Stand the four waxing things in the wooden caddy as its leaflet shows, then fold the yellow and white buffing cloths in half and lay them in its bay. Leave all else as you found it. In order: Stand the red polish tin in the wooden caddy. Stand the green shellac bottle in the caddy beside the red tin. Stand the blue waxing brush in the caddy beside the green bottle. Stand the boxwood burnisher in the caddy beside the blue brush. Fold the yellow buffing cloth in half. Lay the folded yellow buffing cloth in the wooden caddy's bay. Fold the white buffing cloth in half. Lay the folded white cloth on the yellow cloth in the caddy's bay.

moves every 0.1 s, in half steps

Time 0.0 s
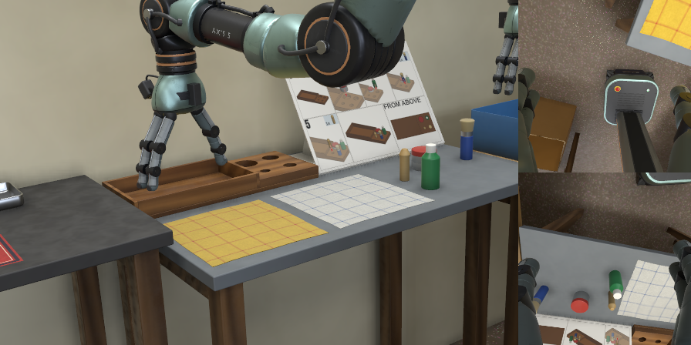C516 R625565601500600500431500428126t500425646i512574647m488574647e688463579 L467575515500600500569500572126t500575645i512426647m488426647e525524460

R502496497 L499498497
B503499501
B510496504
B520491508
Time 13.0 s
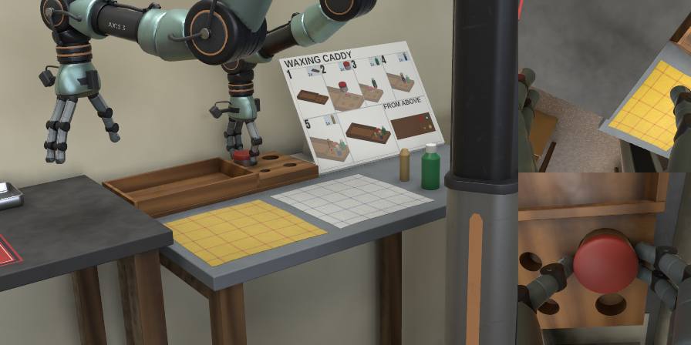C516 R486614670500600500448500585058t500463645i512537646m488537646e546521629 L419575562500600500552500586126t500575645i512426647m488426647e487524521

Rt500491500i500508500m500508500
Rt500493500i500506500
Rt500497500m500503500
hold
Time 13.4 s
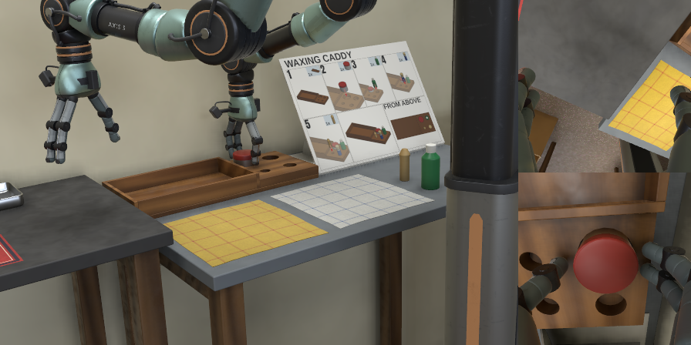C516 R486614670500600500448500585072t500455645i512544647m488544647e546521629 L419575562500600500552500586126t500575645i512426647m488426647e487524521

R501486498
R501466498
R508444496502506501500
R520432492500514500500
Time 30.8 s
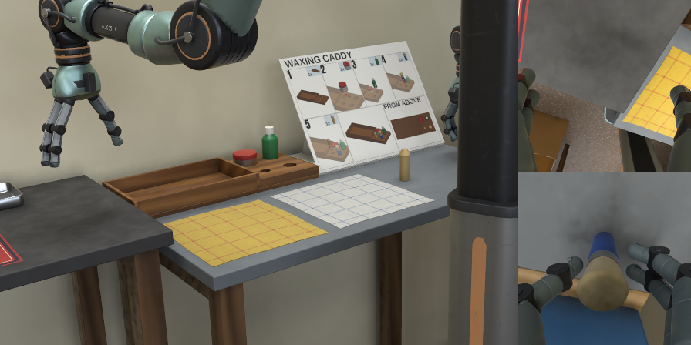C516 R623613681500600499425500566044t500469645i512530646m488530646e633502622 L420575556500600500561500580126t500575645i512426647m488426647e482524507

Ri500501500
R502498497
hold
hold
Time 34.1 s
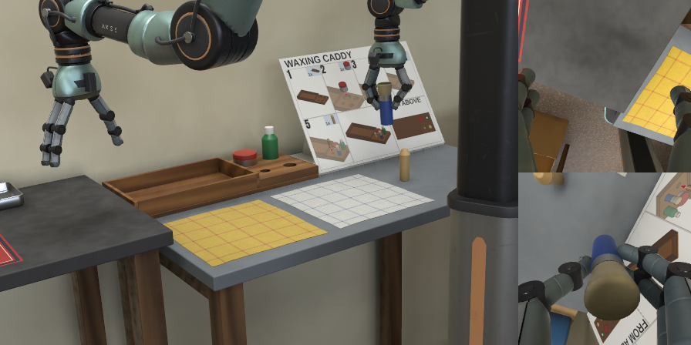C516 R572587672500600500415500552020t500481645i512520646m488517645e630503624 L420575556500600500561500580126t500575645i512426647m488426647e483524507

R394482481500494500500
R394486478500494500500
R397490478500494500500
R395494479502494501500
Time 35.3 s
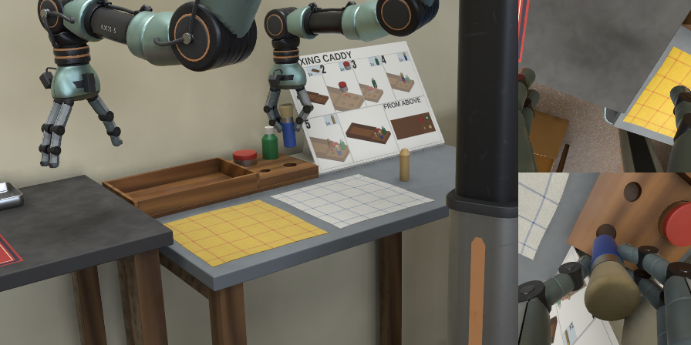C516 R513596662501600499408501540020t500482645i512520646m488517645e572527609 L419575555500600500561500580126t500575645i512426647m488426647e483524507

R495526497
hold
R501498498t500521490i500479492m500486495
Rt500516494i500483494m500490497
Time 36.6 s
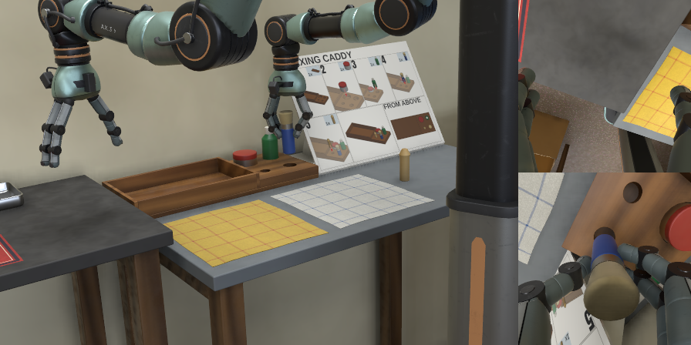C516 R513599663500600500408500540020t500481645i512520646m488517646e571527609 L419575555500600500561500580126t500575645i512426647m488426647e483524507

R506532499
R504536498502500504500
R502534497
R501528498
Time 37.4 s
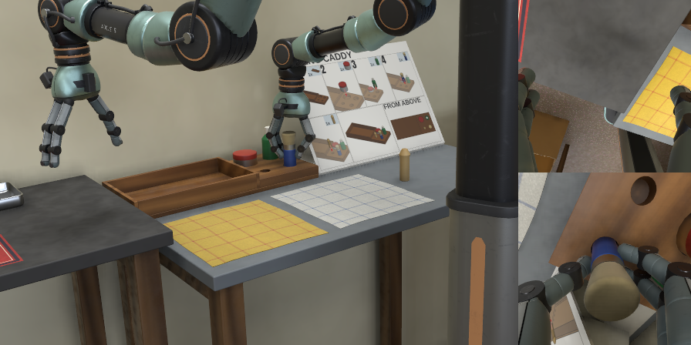C516 R513611663495600501409495540020t500481645i512520646m488517646e570527609 L419575555500600500561500580126t500575645i512426647m488426647e483524507

Rt500518492i500482493m500489496
Rt500517493i500483494m500490497
Rt500513496i500487496m500492498
Rt500504499i500496499m500497500
Rt500499500i500501500m500501500
Rt500498500i500502500m500502500
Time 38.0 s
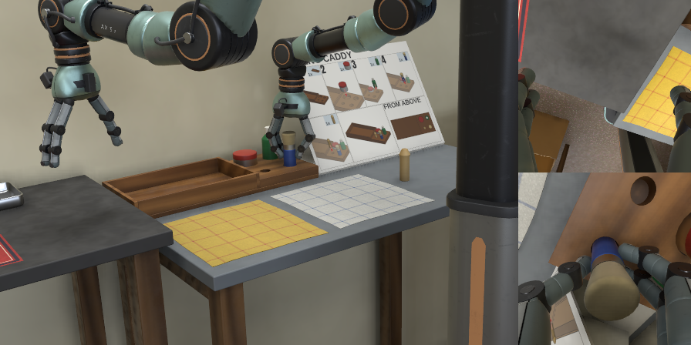C516 R513611663495600501409495540022t500480645i512521647m488518646e570527609 L420575555500600500561500580126t500575645i512426647m488426647e483524507

Rt500497500i500503500m500503500
Rt500496500i500504500m500504500
Rt500487500i500512500m500513500
Ri500509500
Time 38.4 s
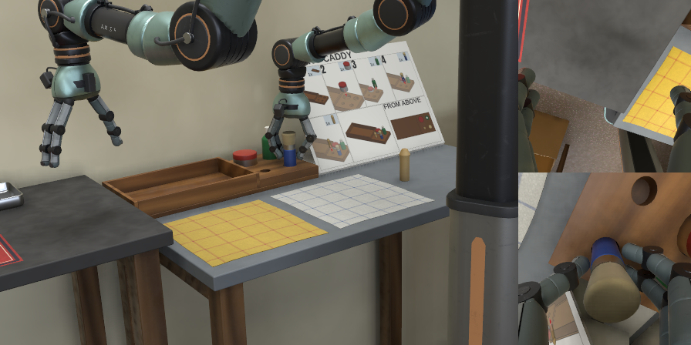C516 R513612663495600501409495540033t500475645i512526647m488523646e570527609 L419575555500600500561500580126t500575645i512426647m488426647e483524507

hold
hold
R501494498t500499500m500502500
R501478498
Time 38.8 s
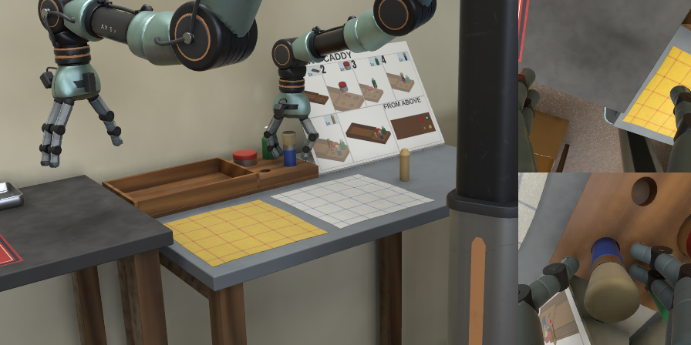C516 R513611662495600501409495540050t500466645i512533647m488532646e571527609 L419575555500600500561500580126t500575645i512426647m488426647e483524507

R501456498
R501434498
R504420498
R509424497498504499500
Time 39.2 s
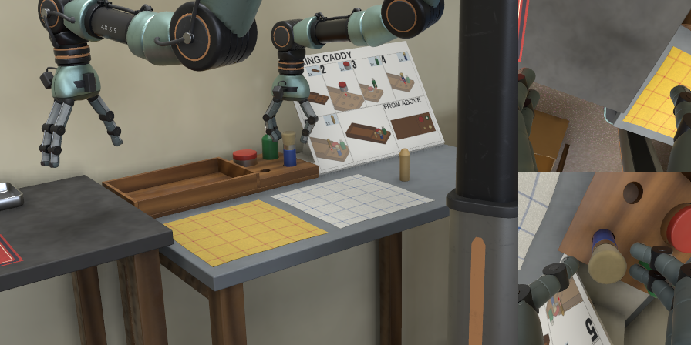C516 R513601662495600501409495540050t500466645i512533647m488533646e575528608 L419575555500600500561500580126t500575645i512426647m488426647e483524507

R519438494498508499500
R540452488499510497500
R563464482499512497500
R585476475498512499500
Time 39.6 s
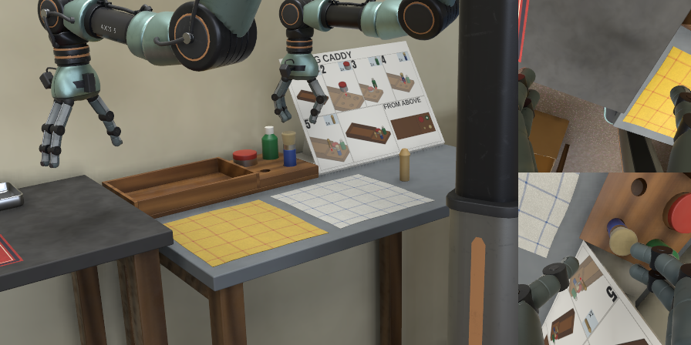C516 R519589661496600501411496545050t500466645i512533647m488533646e585529608 L419575555500600500561500580126t500575645i512426647m488426647e483524507

R600486471498512499500
R605498470499512497500
R604506469499512497500
R601512470498510499500
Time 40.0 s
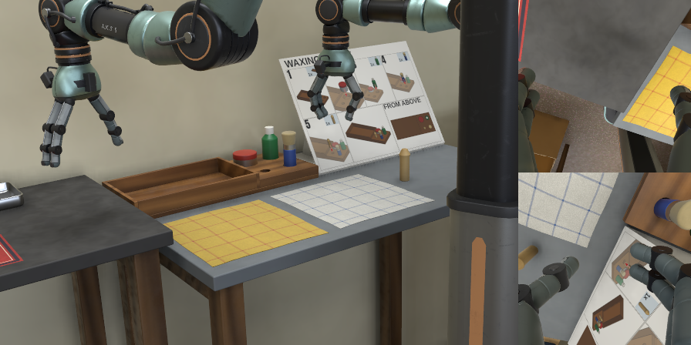C516 R542588654497600502416497554050t500466645i512533647m488533646e608526607 L420575555500600500561500580126t500575645i512426647m488426647e483524507

R602516471497510498500
R600520471498512499500
R601526470499512497500
R595532471499512497500
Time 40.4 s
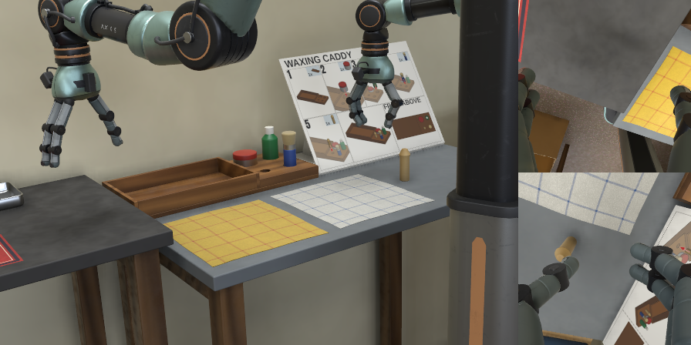C516 R563592648499600501420499561050t500466645i512533647m488533646e631513609 L420575556500600500561500580126t500575645i512426647m488426647e482524507

R583536474498512499500
R560536480498508499500
R538532487498504499500
R516518494500502500500
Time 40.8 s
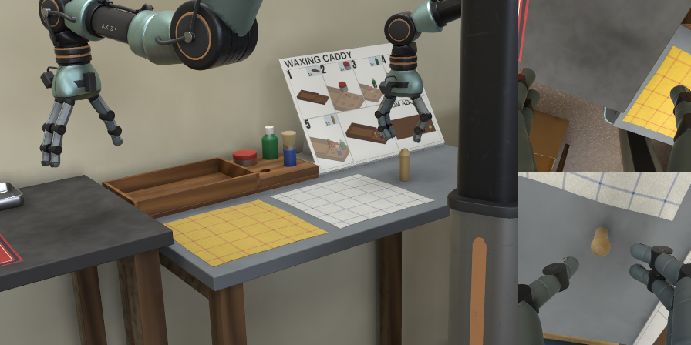C516 R577600644500600500424500565050t500466645i512533647m488533646e638507607 L420575555500600500561500580126t500575645i512426647m488426647e482524507

hold
hold
hold
hold
R499514497t500504500i500496500m500496500
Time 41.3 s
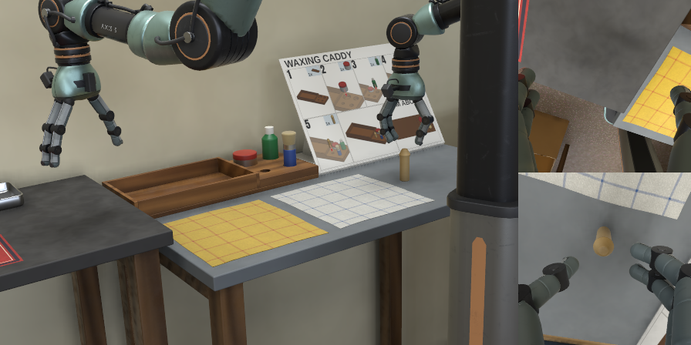C516 R577601644500600500425500566050t500466645i512533647m488533646e639507607 L420575556500600500561500580126t500575645i512426647m488426647e482524507

R499530497t500505500i500495500m500495500
R499542497t500505500i500495500
R501544496m500498500
R501542496t500511497i500491498m500492498
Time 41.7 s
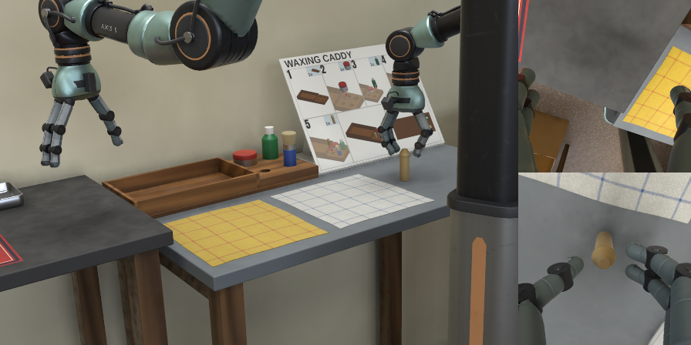C516 R577609644500600500425500566041t500471645i512528647m488528646e634514602 L420575555500600500561500580126t500575645i512426647m488426647e482524507

R499536497t500504499i500497499m500498499
R501520498t500499500i500501500m500500501
hold
Ri500503501m500502501
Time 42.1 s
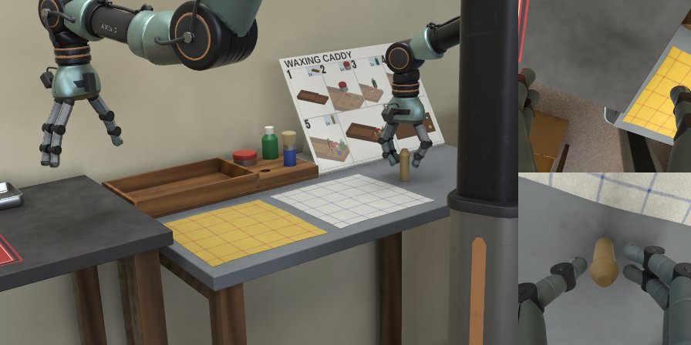C516 R577614644500600500425500566035t500474645i512525646m488526646e631517600 L420575555500600500561500580126t500575645i512426647m488426647e482524507

Rt500499501
Rt500503501i500496500m500495500
Rt500511500i500488500m500488500
Rt500512500i500488500m500488500
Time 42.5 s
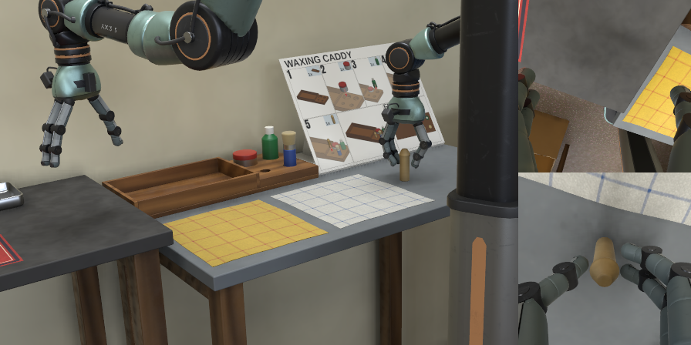C516 R577614644500600500425500566031t500475646i512524647m488523647e631517600 L420575555500600500561500580126t500575645i512426647m488426647e482524507

Rt500512500i500488500m500487500
Rt500503499i500497499m500497499
Rt500511495i500492496m500492496
Rt500519490i500484493m500487493
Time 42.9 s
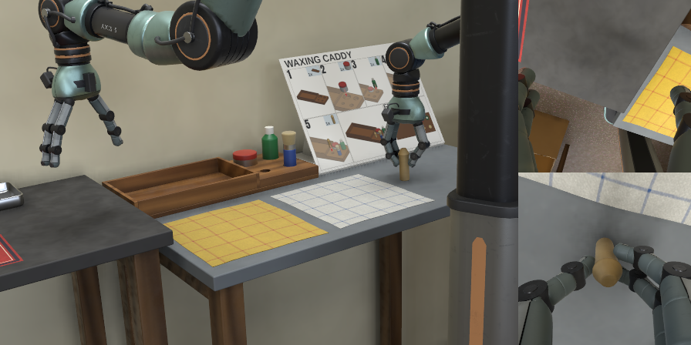C516 R577614644500600500425500566013t500485645i512516646m488512645e631517600 L420575555500600500561500580126t500575645i512426647m488426647e482524507

Rt500524487i500480491m500483492
R499494497t500520490i500481492m500488495
R499478497t500514494i500484494m500493498
R497460498500502500500
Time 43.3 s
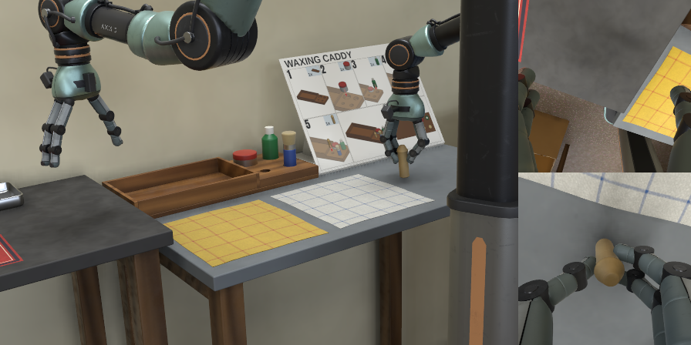C516 R577612644500600500425500566010t500486644i512516646m488510644e632516600 L420575555500600500561500580126t500575645i512426647m488426647e482524507

R483444500500506500500
R463432504500510500500
R442428507500512500500
R424432509500512500500
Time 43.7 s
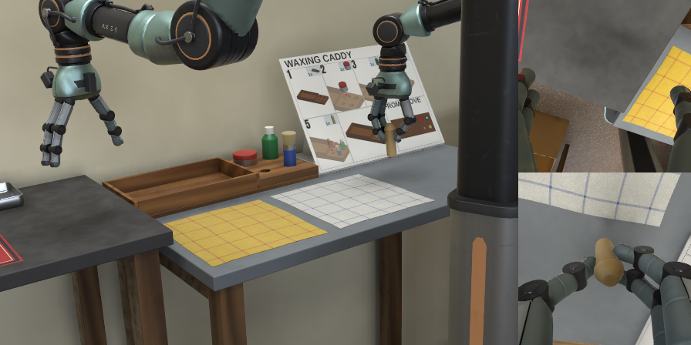C516 R568598645500600500430500571010t500486644i512516646m488510645e633513605 L420575555500600500561500580126t500575645i512426647m488426647e482524507

R412438508500510500500
R407444509500508500500
R405450508500508500500
R402456508500508500500
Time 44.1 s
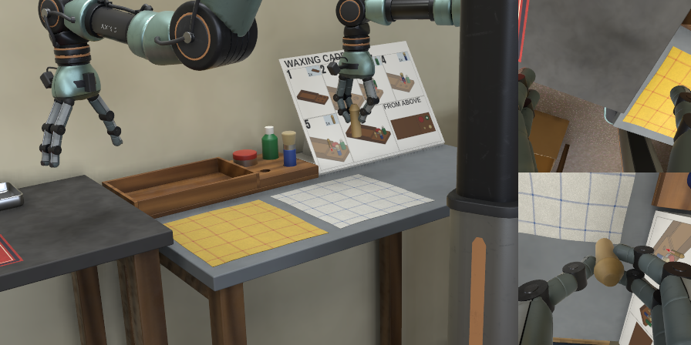C516 R548587648500600500434500575010t500486644i512516646m488510645e618522605 L419575556500600500561500580126t500575645i512426647m488426647e482524507

R399462509500510500500
R398468511500510500500
R398476508500508500500
R397482509500508500500
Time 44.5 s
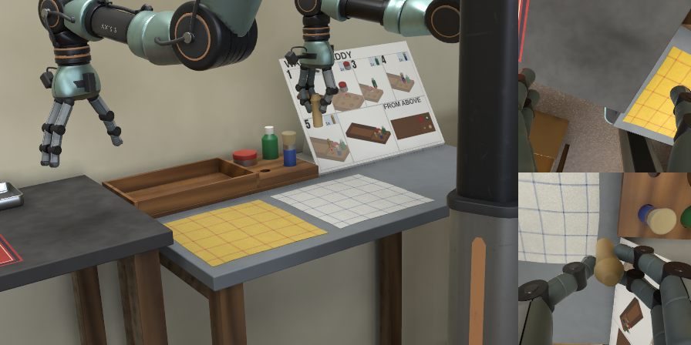C516 R527582650500600499439500580010t500486644i512516646m488510645e594530603 L419575555500600500561500580126t500575645i512426647m488426647e483524507

R394494510500510500500
R397506509501510498500
R408522507503510499500t500517492i500481492m500492496
R425536507502508501500t500519491i500480491m500490496
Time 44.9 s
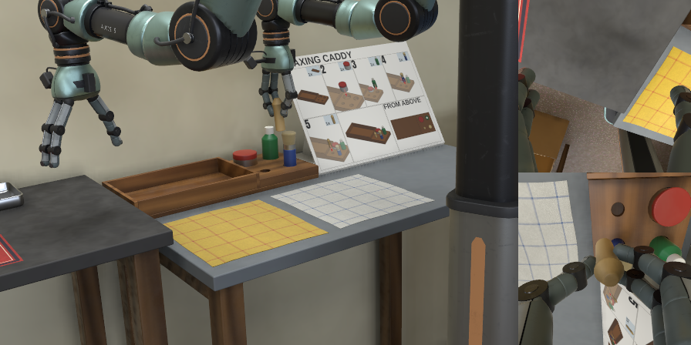C516 R506585652501600500445501584010t500486644i512516646m488510644e570529603 L419575555500600500561500580126t500575645i512426647m488426647e483524507

R443552505502506501500t500522489i500478490m500488495
R459564503502506501500
R477562501i500477490m500488495
R493550500
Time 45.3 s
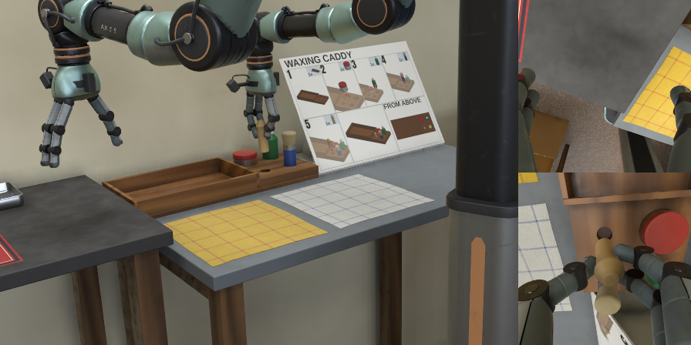C516 R498597653501600500448501585010t500486644i512516646m488509644e559526604 L419575555500600500561500580126t500575645i512426647m488426647e483524507

R500526500
Rt500519491i500479491m500490496
R501498498t500514494i500482493m500494498
hold
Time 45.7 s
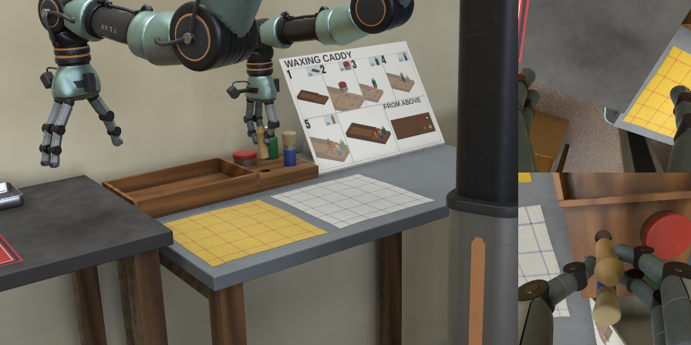C516 R498600653500600500448500585010t500486644i512516646m488510645e559525604 L420575555500600500561500580126t500575645i512426647m488426647e483524507

hold
R504502498503500507500
R505506496505500511500
R509518494506500509500
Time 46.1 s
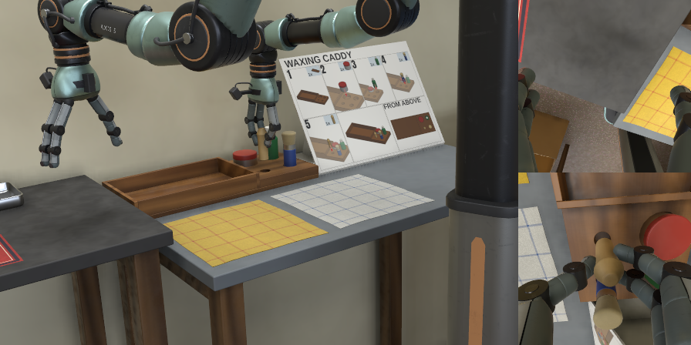C516 R498601653496600502448496585010t500486644i512516646m488510645e561527603 L419575555500600500561500580126t500575645i512426647m488426647e483524507

R507528493506500509500
R506534495
R502530497
R501524498
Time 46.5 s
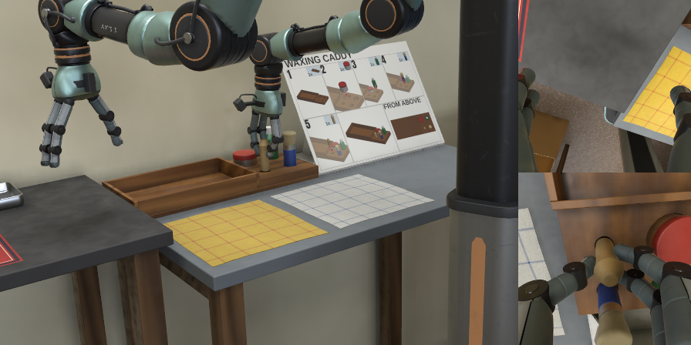C516 R499607653493600504448493585010t500486644i512516646m488510645e563527601 L420575555500600500561500580126t500575645i512426647m488426647e483524507

R501522498
R503520499
R502518497
R501510498
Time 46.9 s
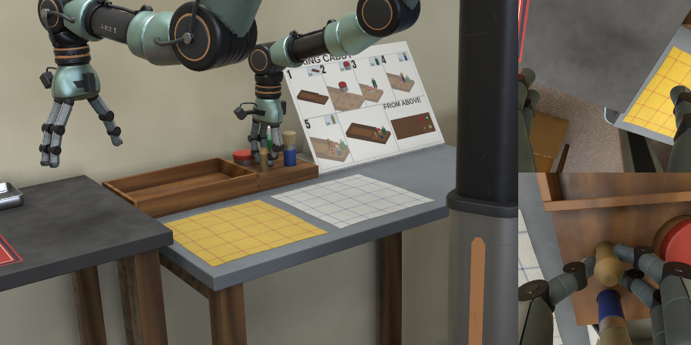C516 R499612652493600504448493585010t500486644i512516646m488510645e561527602 L419575555500600500561500580126t500575645i512426647m488426647e483524507

hold
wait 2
Rt500511496i500486495m500495499 Lt500496500i500504500m500504500
Rt500504499i500495499m500498500 Lt500488500i500512500m500512500
Rt500499500i500501500m500501500 Lt500488500i500512500m500512500
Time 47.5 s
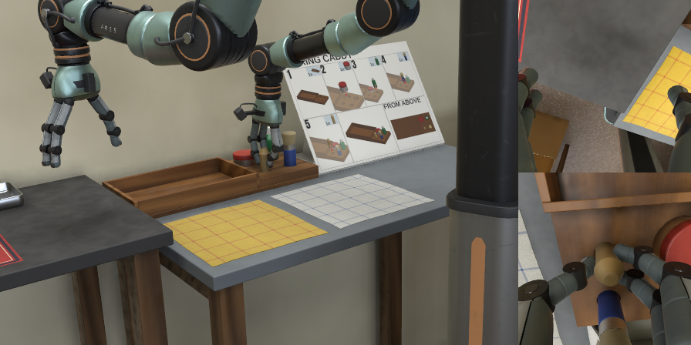C516 R499612653493600504448493585011t500485645i512517646m488510645e561527602 L419575555500600500561500580123t500570646i512431647m488431647e483524507

Rt500498500i500502500m500502500 Lt500490500i500511500m500511500
Rt500497500i500503500m500504500 Lt500493500i500511500m500511500
Rt500496500i500504500m500505500 Lt500494500i500511500m500511500
Rt500488500i500511499m500516500 Lt500494500i500511500m500511500
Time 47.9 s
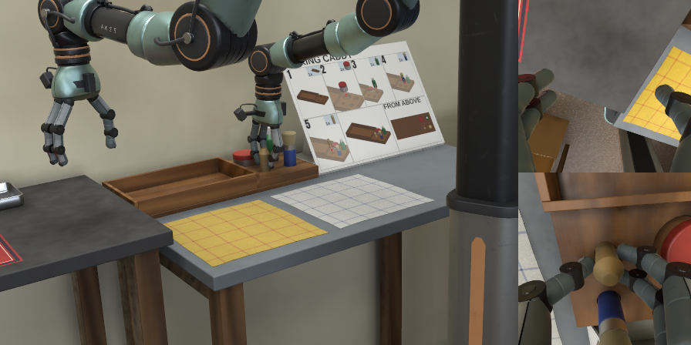C516 R499613653493600504448493585016t500483645i512520647m488512645e561527602 L419575555500600500561500580099t500560646i512444647m488444647e483524507

Ri500508500m500514501 Lt500494500i500511500m500511500
Lt500493500i500511500m500511500
Rm500505501 Lt500492500i500511500m500511500
Rt500499501 Lt500491500i500511500m500511500
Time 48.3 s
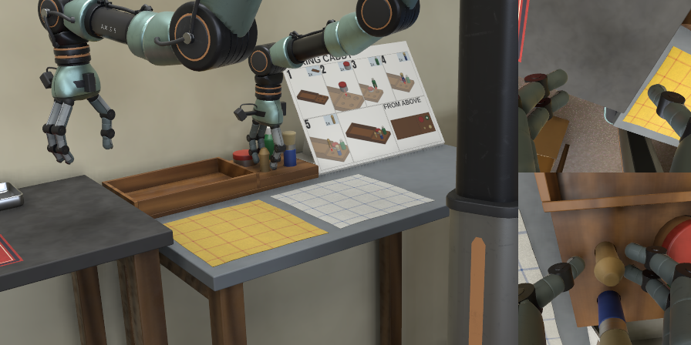C516 R499613653493600504448493585039t500472645i512528647m488526646e561527602 L419575555500600500561500580076t500551646i512458647m488458647e483524507

Lt500491500i500505500m500505500
Lt500491500i500505500m500505500
Rm500501500 Lt500492500
Lt500501500i500502500m500502500
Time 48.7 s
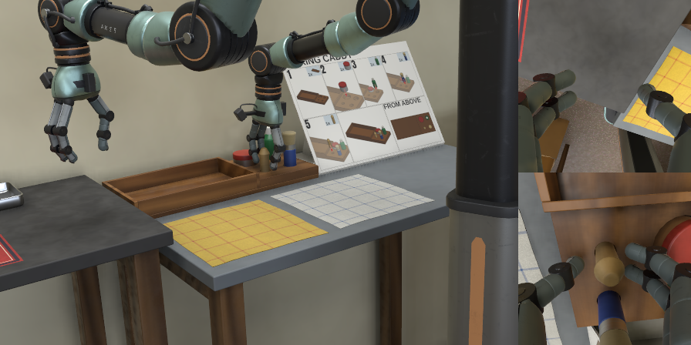C516 R499613653493600504448493585039t500471646i512528647m488527646e561527602 L419575555500600500561500580061t500542646i512464647m488464647e483524507

Lt500494499i500507499m500507499
Lt500497500i500501500m500501500
Lt500493499i500505499m500505499
R502494497 Lt500497500i500498500m500498500
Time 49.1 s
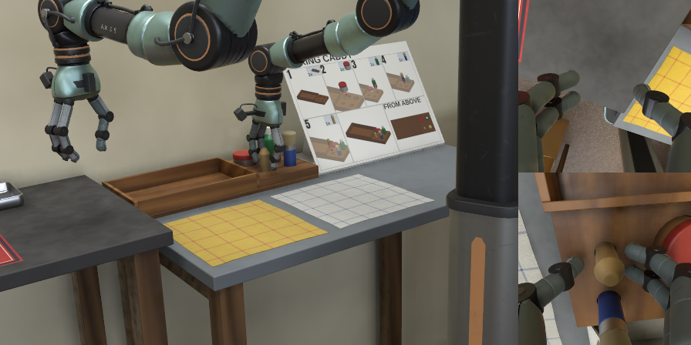C516 R499613653493600504448493585040t500471646i512528647m488528646e561527602 L419575555500600500561500580051t500537646i512468647m488468647e483524507

R501480498 L503496499500506500500i500498500m500498500
R501462498 L502494501500516500500
R503438499500498500500 L504488508500526500500
R499424497500496500500 L506480516500532500500
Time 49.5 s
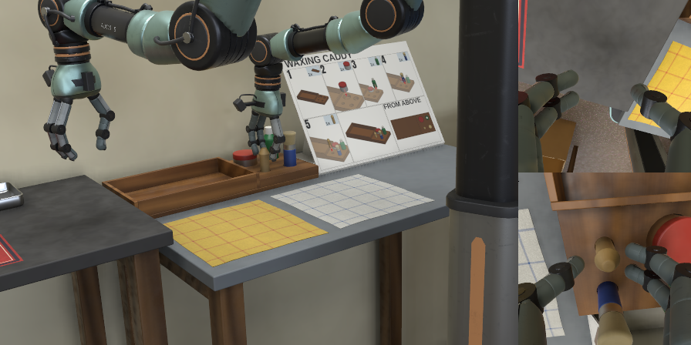C516 R499605653493600504448492585040t500471646i512528647m488528646e564528601 L420574556500600500569500573051t500535646i512467647m488467647e483524508

R490424493498492499500 L507468524500534500500
R475428488499488497500 L506462531500536500500
R455432477499486497500 L507458536500538500500
R439436468498486496500 L508456537500538500500
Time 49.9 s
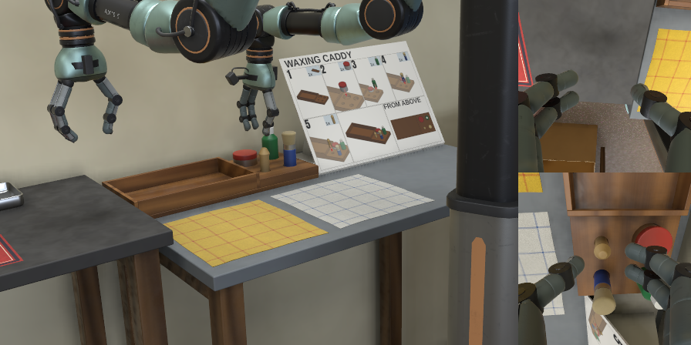C516 R495592651493600504442493581040t500471646i512528647m488528646e561528599 L421568562500600500583500555051t500535646i512467647m488467647e482522514

R428444463498484496500 L510454538502536501500
R421450460499484497500 L510454536502536501500
R418460456499484497500 L509458533500538500500
R424468458498484496500 L508466527500534500500
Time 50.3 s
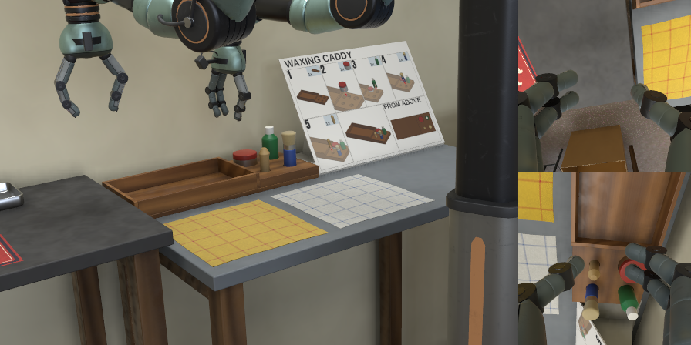C516 R477580642496600502433496574040t500471646i512528647m488528646e546522596 L422558570500600500596500528051t500535646i512467647m488467647e483518521

R436476466498484496500 L507474522500526500500
R455484477499488497500 L505482513500518500500
R477490487 L504488508
hold
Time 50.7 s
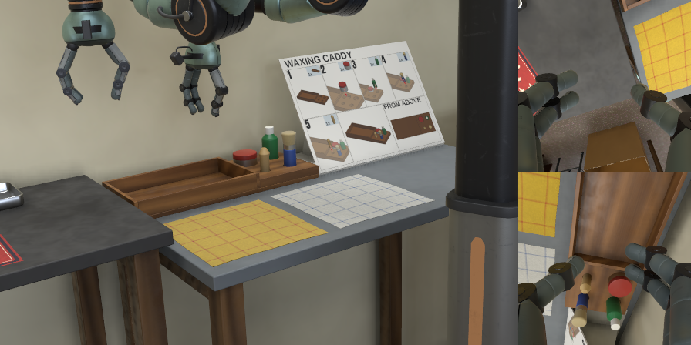C516 R467577637498600501426498568040t500471646i512528647m488528646e537516595 L423555574500600500599500513051t500535646i512467647m488467647e482516524

hold
hold
hold
hold
L502498497
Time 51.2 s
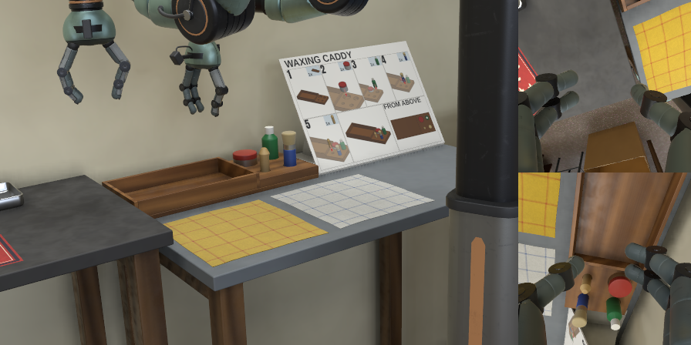C516 R467577637498600501426498568040t500471646i512528647m488528646e537516595 L423554574500600500599500514051t500535646i512467647m488467647e482516524

L503498495
L503498495
hold
hold
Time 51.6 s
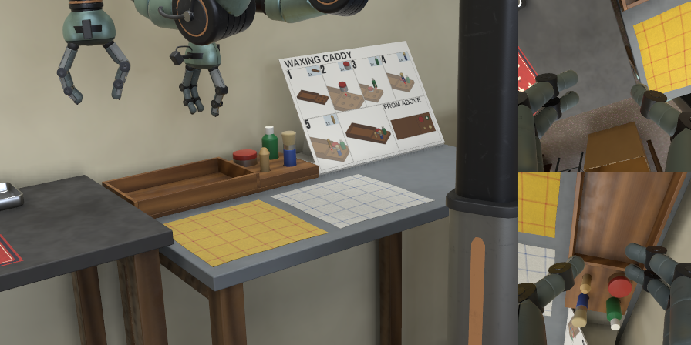C516 R467577637498600501426498568040t500471646i512528647m488528646e537516595 L423554574500600500599500514051t500535646i512467647m488467647e483516524

B499501499
B495505495
B488512487
B479521476
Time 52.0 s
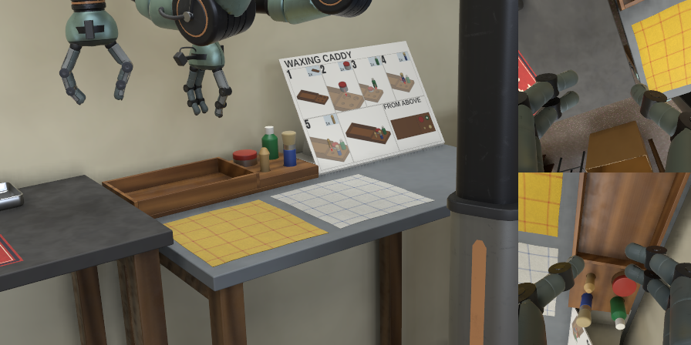C516 R470577636498600500428498570040t500471646i512528647m488528646e539516593 L425555574500600500599500511051t500535646i512467647m488467647e483516522

B471530467
B463538460
B459543454
B455547449
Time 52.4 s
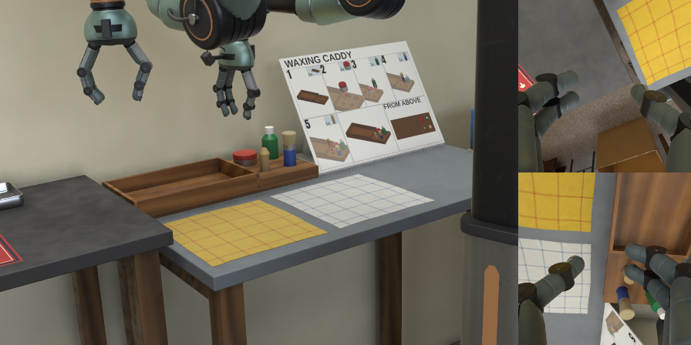C516 R488576623498600501437498578040t500471646i512528647m488528646e549516574 L435554567500600500600500499051t500535646i512467647m488467647e486517510

B454549446
B455548448
B457546450
B461541454
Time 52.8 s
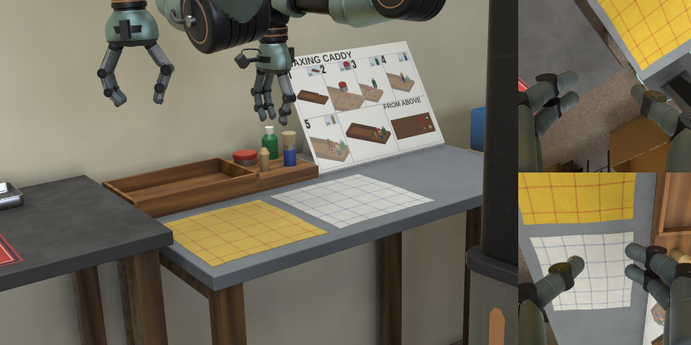C516 R506577606498600501450498586040t500471646i512528647m488528646e560516549 L446554558500600500599500484051t500535646i512467647m488467647e487516495

B466535461
B473528469
B481520478
B490510488
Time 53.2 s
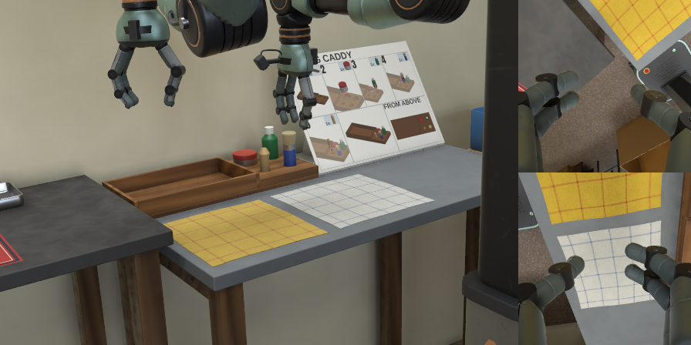C516 R514576596498600502457497590040t500471646i512528647m488528646e564515532 L450554553500600501597500476051t500535646i512467647m488467647e487516486

hold
hold
hold
hold
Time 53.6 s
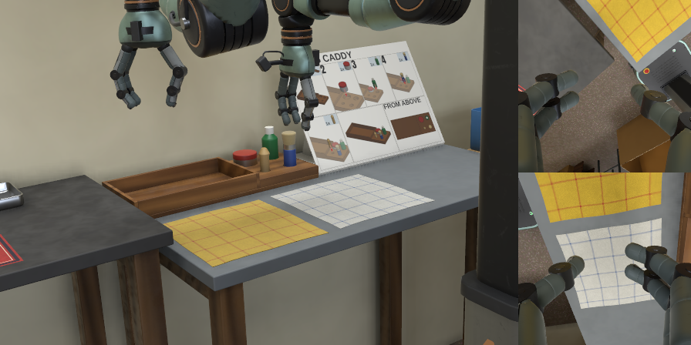C516 R515577597498600501457498590040t500471646i512528647m488528646e565515531 L451555554500600500597500476051t500535646i512467647m488467647e487516485

hold
hold
hold
hold
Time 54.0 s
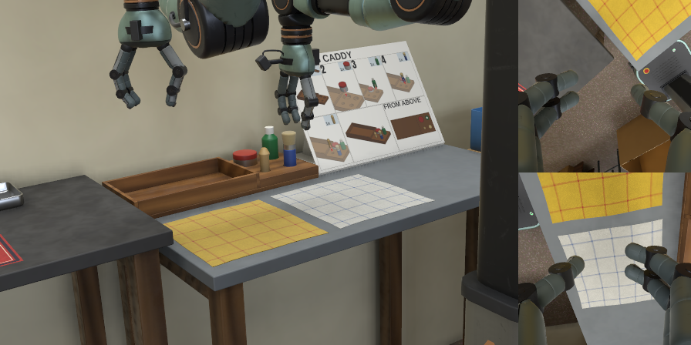C516 R515576595498600502457498590040t500471646i512528647m488528646e565516531 L451554553500600500597500476051t500535646i512467647m488467647e487516485

hold
hold
R502498497
R501504496e499504504 L502504497e498504503
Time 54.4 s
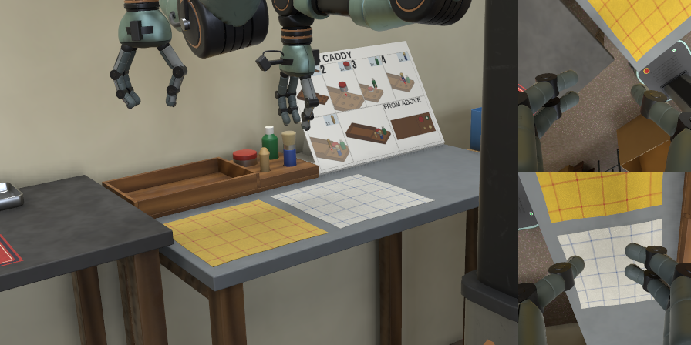C516 R515577596498600502457498590040t500471646i512528647m488528646e565516531 L451555554500600500597500476051t500535646i512467647m488467647e487516485

R501516496e499514504 L502516497e498516503
R501528498e498528506 L502530497e496530502
R503540499e499536504 L501540498e496538502
R503552499e499540504 L501552498e497542501
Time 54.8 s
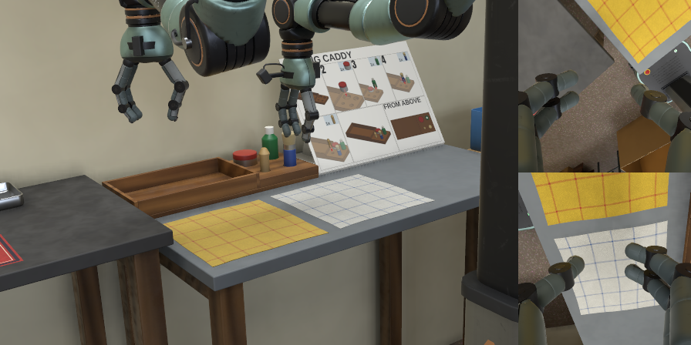C516 R515584596498600502457498590040t500471646i512528647m488528646e565521531 L451562553500600500597500476051t500535646i512467647m488467647e487522485

R501550498e499538504 L501550498e497542501
R501542498e498538506 L501544498e497540501
R502538497e499538504 L501540498e496540502
R502536497e498538503 L502536497e496538502
